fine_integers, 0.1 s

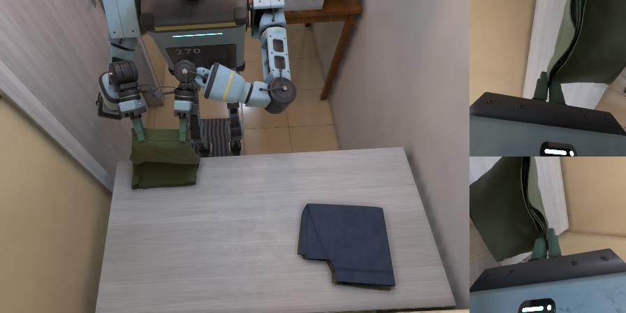R 477 -199 285, 74 14 -66, 66 0 75, 5. L 486 -63 282, 74 -14 -66, -67 0 -75, 7. Base. Camera 1025 109 1153, -46 -1 -89, 5 100 -3
47709,-19914,28526,17054,18123,9176,549,48632,-6331,28219,-17068,18159,-9159,690,0,0,0

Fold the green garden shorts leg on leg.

47670,-19927,28566,17050,18120,9179,0,48589,-6329,28271,-17058,18148,-9168,770,33,0,0
